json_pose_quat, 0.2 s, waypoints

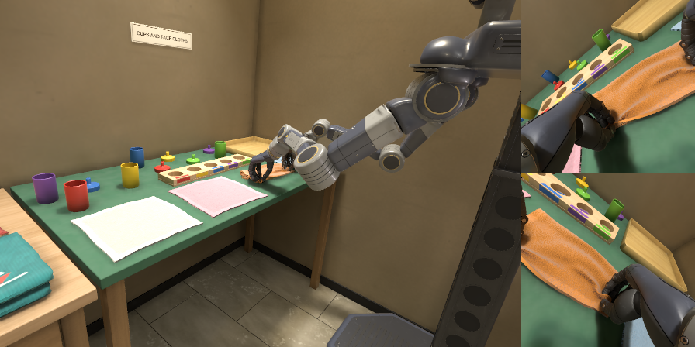R 638 -100 17, 3 5 -100, 100 0 3, 5, tips 16 40 122, 21 60 125, 4 61 125, -13 57 122, -28 59 109. L 633 101 17, 6 -4 -100, -100 0 -6, 1, tips 16 -41 121, 21 -57 125, 4 -57 124, -13 -56 122, -28 -58 109. Base. Camera -43 961 417, 59 -74 -33, -77 -64 7
{"right": {"position": [0.638, -0.100, 0.017], "rotation": [0.007, -0.707, -0.707, -0.026], "gripper": 0.005, "thumb": [0.016, 0.040, 0.122], "index": [0.021, 0.060, 0.125], "middle": [0.004, 0.061, 0.125], "ring": [-0.013, 0.057, 0.122], "little": [-0.028, 0.059, 0.109]}, "left": {"position": [0.633, 0.101, 0.017], "rotation": [0.006, -0.706, 0.707, -0.037], "gripper": 0.001, "thumb": [0.016, -0.041, 0.121], "index": [0.021, -0.057, 0.125], "middle": [0.004, -0.057, 0.124], "ring": [-0.013, -0.056, 0.122], "little": [-0.028, -0.058, 0.109]}, "base": [0.000, 0.000, 0.000]}

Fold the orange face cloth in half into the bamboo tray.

{"right": {"position": [0.639, -0.100, 0.017], "rotation": [0.002, -0.707, -0.707, -0.030], "gripper": 0.006, "thumb": [0.016, 0.037, 0.123], "index": [0.021, 0.058, 0.125], "middle": [0.005, 0.058, 0.124], "ring": [-0.013, 0.056, 0.122], "little": [-0.028, 0.058, 0.109]}, "left": {"position": [0.632, 0.101, 0.016], "rotation": [0.004, -0.706, 0.707, -0.031], "gripper": 0.000, "thumb": [0.016, -0.040, 0.122], "index": [0.021, -0.051, 0.123], "middle": [0.004, -0.056, 0.124], "ring": [-0.013, -0.053, 0.122], "little": [-0.028, -0.055, 0.109]}}
